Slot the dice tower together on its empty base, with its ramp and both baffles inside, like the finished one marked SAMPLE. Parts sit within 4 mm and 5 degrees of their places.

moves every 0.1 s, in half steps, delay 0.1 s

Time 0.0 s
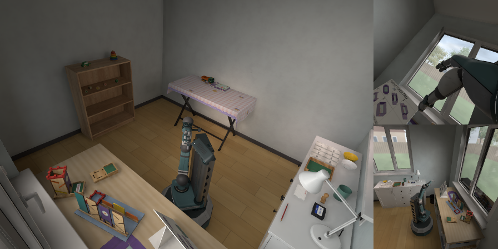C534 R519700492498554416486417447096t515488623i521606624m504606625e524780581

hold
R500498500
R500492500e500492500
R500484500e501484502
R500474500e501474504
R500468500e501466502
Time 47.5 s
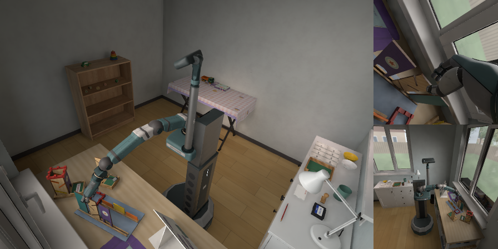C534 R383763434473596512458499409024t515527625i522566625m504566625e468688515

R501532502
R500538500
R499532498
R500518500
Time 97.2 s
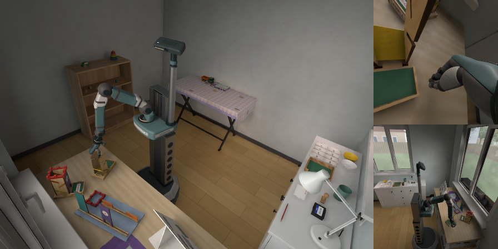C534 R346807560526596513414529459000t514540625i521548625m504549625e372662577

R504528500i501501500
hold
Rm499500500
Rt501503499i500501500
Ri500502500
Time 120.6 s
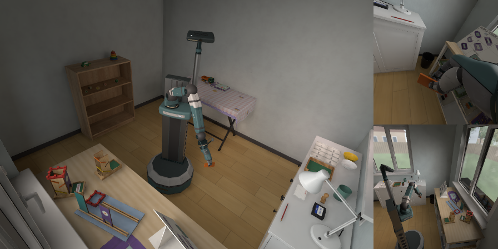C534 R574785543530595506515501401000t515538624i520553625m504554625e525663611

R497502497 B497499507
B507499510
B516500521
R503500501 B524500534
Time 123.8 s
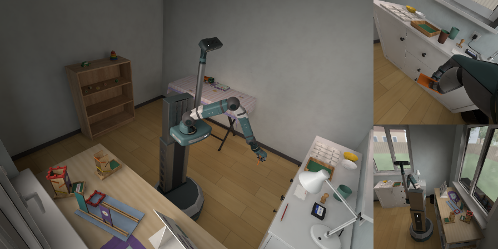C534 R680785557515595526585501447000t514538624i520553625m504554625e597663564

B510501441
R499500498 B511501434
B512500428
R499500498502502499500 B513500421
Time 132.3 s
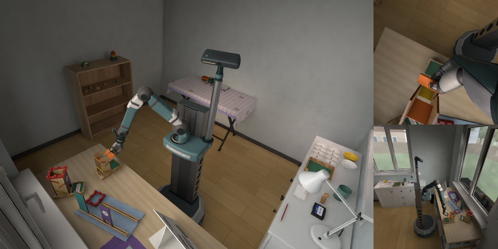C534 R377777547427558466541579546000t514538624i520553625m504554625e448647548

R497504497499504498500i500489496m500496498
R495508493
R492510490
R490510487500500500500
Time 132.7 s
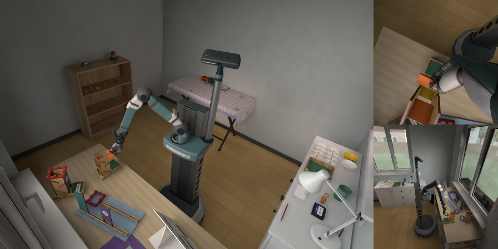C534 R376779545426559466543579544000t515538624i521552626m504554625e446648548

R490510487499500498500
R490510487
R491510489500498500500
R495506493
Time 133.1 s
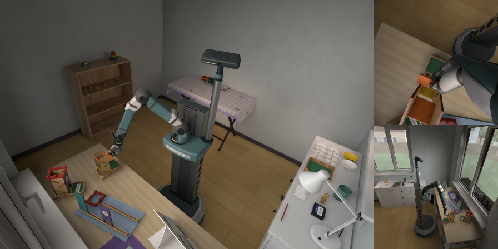C534 R374781543427559466543579544000t515538624i521552626m504554625e444650546

hold
hold
R498504494497504503500t503517494i499488495m500495498
R496508491496508506500t503518493m500494497
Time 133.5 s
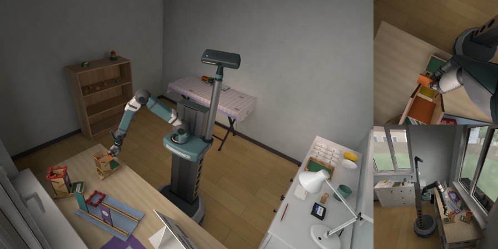C534 R374781542426558466543579543000t515538624i521552626m504554625e444651546

R492514486495508504500i499487495
R489516483497504503500
R485520480499500503500i498488495
R483520479500496500500i497489495
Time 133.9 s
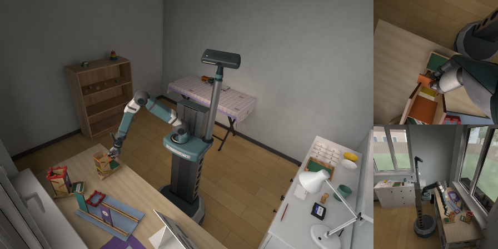C534 R372784539424555467542582540000t516538624i523552626m504554625e442654544

R484520481500496500500
R484520483500496500500
R488518486
R491518489
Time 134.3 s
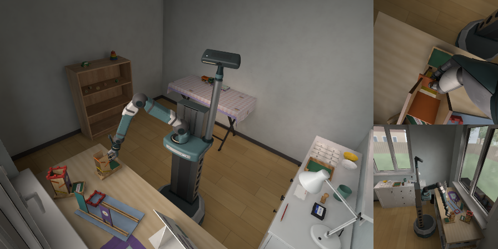C534 R369788536424555465541581541000t515538624i522552626m504554625e439657543

R498514494
R503508501i498488495m500496498
R501504502
R500498500t501515495i499492497m500497499
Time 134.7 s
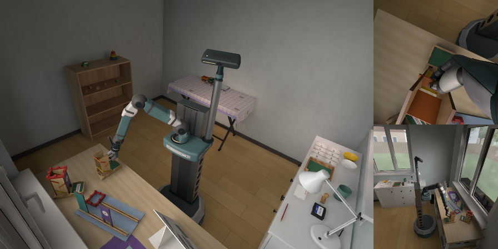C534 R369788536424555465540582541000t515537624i522551625m504553624e439658542

R500496500t501505499i500497499m500499500
Rt500499500i500501500m500501500
Rt500497500i500503500m500503500
Rt500495499i500505499m500505499
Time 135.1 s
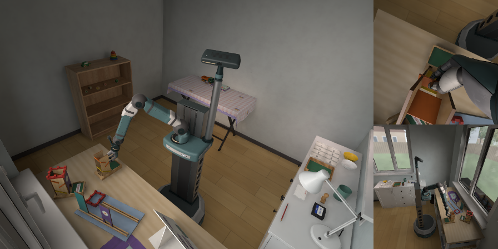C534 R369788535425556465541581541004t515536624i522554626m503555625e439658542

Rt500488500i501518501m500512500
Rt500492500i499513499m501510500
Ri499507500m501506501
hold
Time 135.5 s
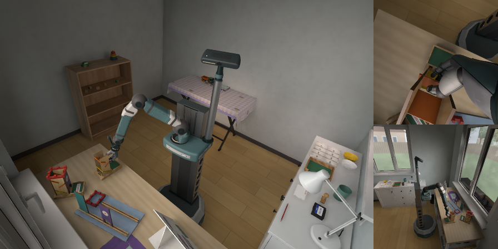C534 R369788536425556465541581541025t515527624i522567626m504566625e439657542

hold
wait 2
R512488514500502500500
R525472529500504500500
R534448542504498500500
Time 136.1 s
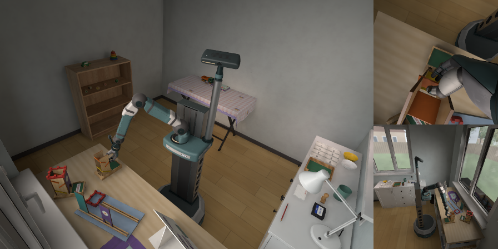C534 R371785538424556466541581541025t515527624i522567626m504566625e441655544

R536432546509488501500
R523426532516466502500
R507426512523448504500
R494434496526438505500
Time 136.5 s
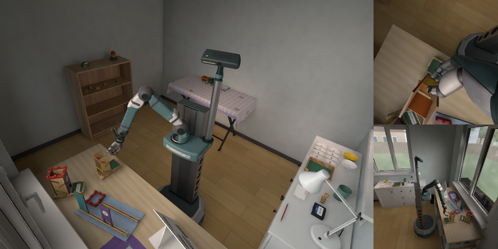C534 R376771544432559457529577557025t515527624i522567626m504566625e451643548

R486440486526436507500
R482448477527436508500
R478454468527436508500
R475462460527436508500
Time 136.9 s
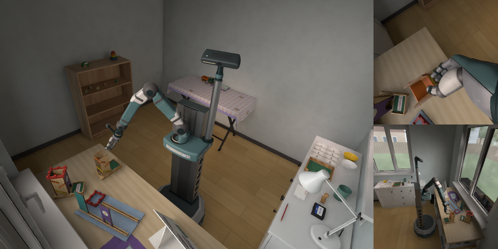C534 R374760540452565442494564577025t515527624i522566626m504566625e457638548

R473466455527436508500
R473472448528438510500
R473474444527438513500
R473478438527438513500
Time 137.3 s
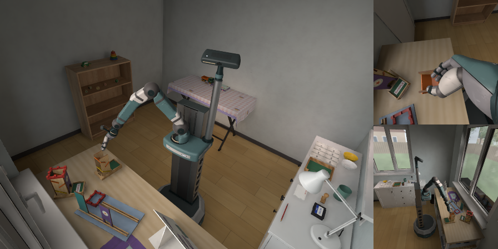C534 R369754530475575439455547576025t515527624i522566626m504566625e458638545

R471482434529438512500
R472486430529438512500
R474488424528438515500
R477490421528438515500
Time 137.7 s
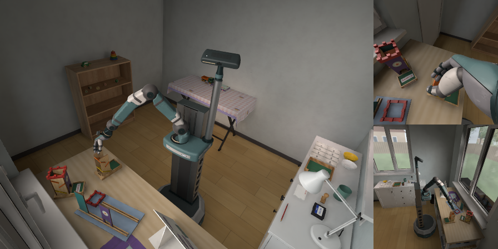C534 R364751516493585448421527555025t515527624i522566626m504566625e456640540

R480492418528440515500
R481494415528440517500
R484498412528440517500
R485500409529440518500
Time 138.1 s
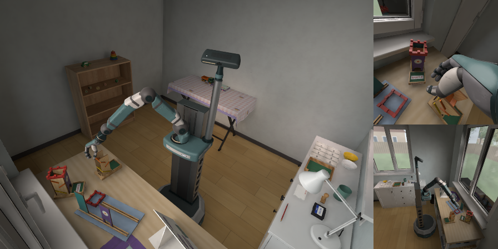C534 R360750500502594466402509519025t515527624i522566626m504566625e454643533

R489502408529440518500
R492502406529440518500
R496504405530440520500
R500506405530440520500
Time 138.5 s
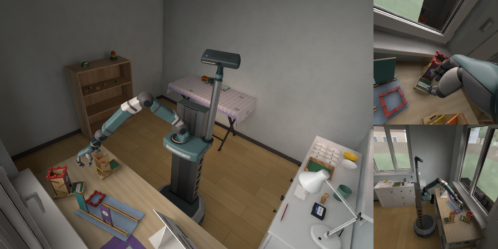C534 R358751482499599488403496477025t515527624i522566626m504566625e451648525

R502508404530442520500
R507510405530442520500
R509510406529442523500
R512510407529442523500
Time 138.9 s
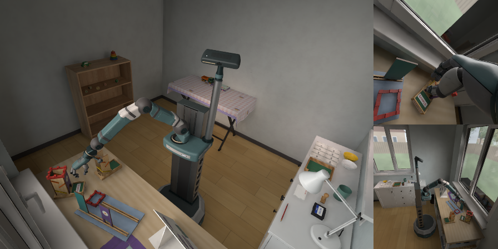C534 R359753464485599506422492438025t515527624i522566626m504566625e450653516

R515512410529444523500
R518518415529446523500
R518524426525452520500
R513534452518468512500
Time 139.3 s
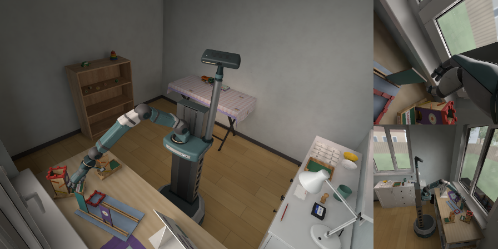C534 R361756447466592517452498412025t515527624i522566626m504566625e450659508

R506540478507486506500
R502528495
hold
hold
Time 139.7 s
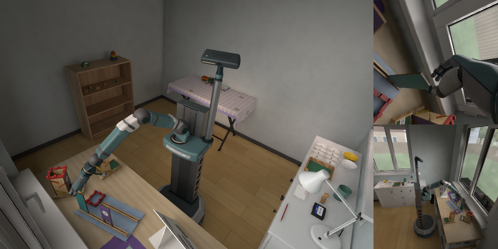C534 R361762444462591517458500409025t515527624i522566626m504566625e449662506

hold
hold
R500516500
R500530500
R500538500
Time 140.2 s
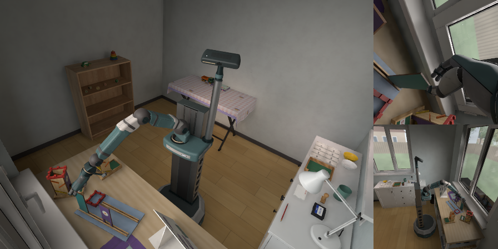C534 R362763444462591517458499409025t515527624i522566626m504566625e449663505

R500534500
R500520500
hold
hold
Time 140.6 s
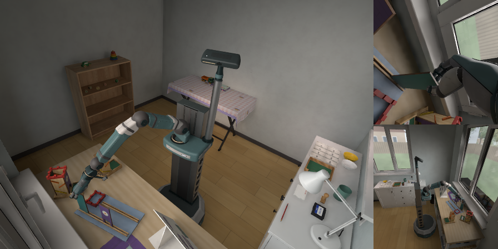C534 R361769444462591517458500409025t515527624i522566626m504566625e447667504

Rt500504500i499494500m500495500
hold
Ri500494500m500495500
Rt500503501i500494500m500495500
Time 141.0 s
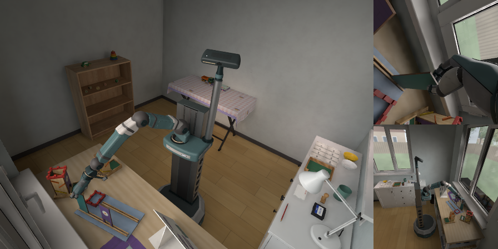C534 R362769444462591517458500409017t515530624i521562626m504562625e447667504

Rt500503501i500494500m500495500
Rt500504500i500493500m500495500
Rt500506500i500493500m500495500
Rt500506500m500495500
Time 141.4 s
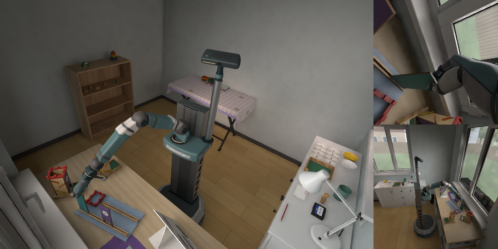C534 R362769444462591517458500409005t515534625i521554626m504555626e447667504

Rt500504500m500495500
Rt500506498i500494498m500499499
Rt501512495i499490496m500498498
Rt502517493i499488495m500497497
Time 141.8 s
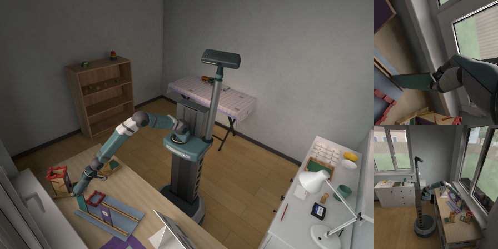C534 R362769444462591517458500409002t515535625i521552626m504553625e447667504

hold
Rt501517494i498487495m500495498
R501498502
R501486502
R500472500
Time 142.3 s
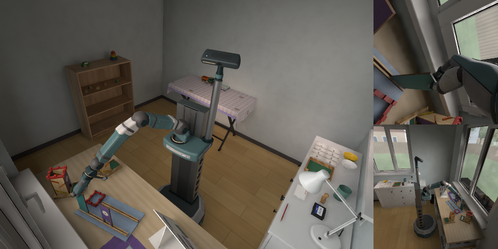C534 R362769444462591517457500409001t515536624i520552626m504553625e448666504

R500462500
R500460500
R500472500
hold
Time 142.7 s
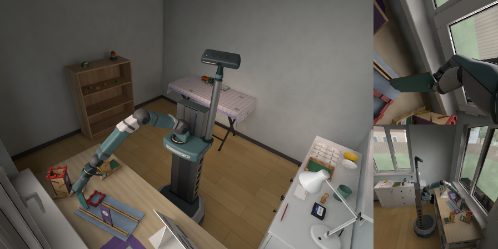C534 R362762444462591517458499409001t514536624i520552626m504553625e449662506

hold
hold
R519496499500498500500
R545492495500496500500
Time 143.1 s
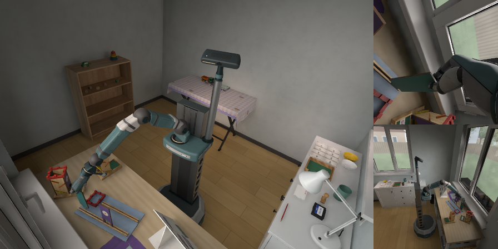C534 R362761444462591517458500409001t514536624i520552626m504553625e450661506

R577486488500492500500
R602482485498488501500
R618482487498486501500
R627482488498486501500
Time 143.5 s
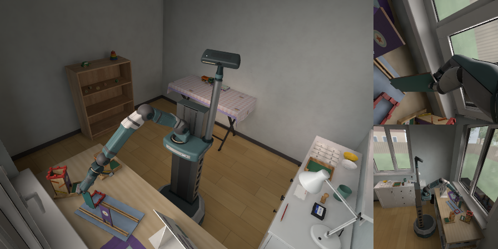C534 R379758442460591514464498407001t514536624i520552626m504553625e460651506

R631482488499484498500
R632484490499482498500
R633484494500482500500
R632486496500480500500
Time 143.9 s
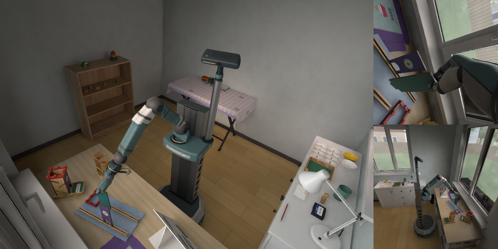C534 R405755440459591508475497403001t514536624i520552626m504553625e473640509

R633486498501480497500
R634486500501478497500
R633486503500478500500
R634488506500476500500
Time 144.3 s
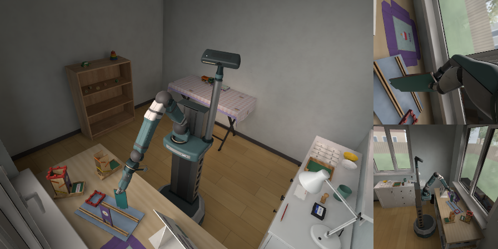C534 R432752441458591502490497401001t514536624i520552626m504553625e485632514

R635488508501476497500
R634488511501474497500
R633488513501472497500
R632486516501472497500
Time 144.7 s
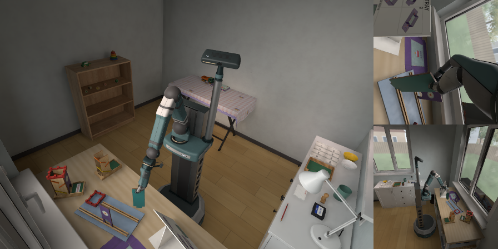C534 R458749443458591495507497400001t514536624i520551626m504553625e496627520

R627486516503472497500
R616486516503474497500
R589490512501480497500
R561492508501486497500
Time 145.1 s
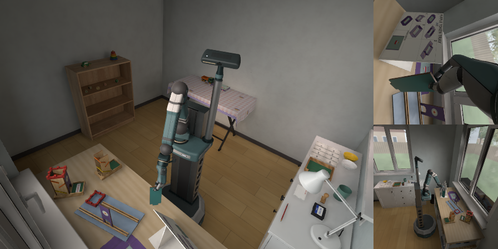C534 R482746447460591488526499403001t514536624i520551626m504553625e504624528

R533496502
R514498498
hold
hold
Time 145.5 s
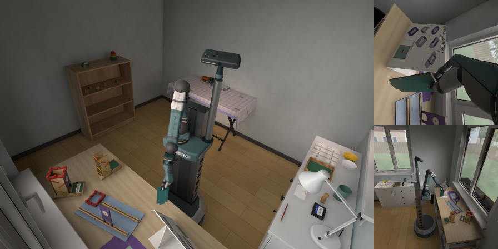C534 R488746447462591487530499405001t514536624i520551626m504553625e505624530

hold
hold
B500500497
B498500490
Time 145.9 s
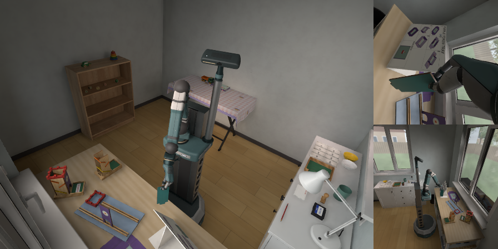C534 R488746447462591487530499405001t514536624i520551626m504553625e505624530

B496500479
B495500467
B493500455
R498500501 B491500445
